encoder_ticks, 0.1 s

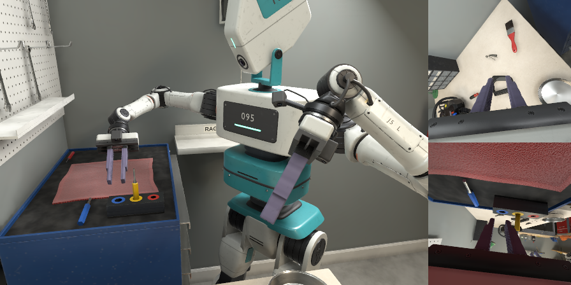R joints 109 92 -115 119 129 -37 129, 456 -244 89, 48 71 -51, -83 56 1, 27. L joints 66 66 -26 130 79 -103 -12, 450 295 204, 61 -8 -79, -72 -47 -51, 32. Torso joints 390. Base. Camera 828 538 477, -67 -67 -32, -71 71 1
3289,3091,738,3408,3513,1626,3517,27,2802,2794,1753,3523,2948,871,1912,32,390,0,0,2048

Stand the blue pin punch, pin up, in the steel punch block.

3269,2943,761,3264,3479,1578,3570,27,2803,2794,1753,3523,2949,871,1912,32,390,0,0,2048
